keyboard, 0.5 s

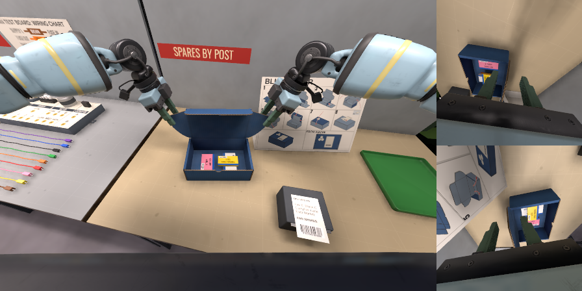R 169 319 419, -34 94 7, -1 7 -100, 45. L -162 321 427, 34 94 3, 5 -5 100, 45. Base. Head 0 48. Camera 507, 0 74 67, 100 0 0

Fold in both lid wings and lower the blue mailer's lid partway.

R> f1 x3 L> s2 i1 q2 x3
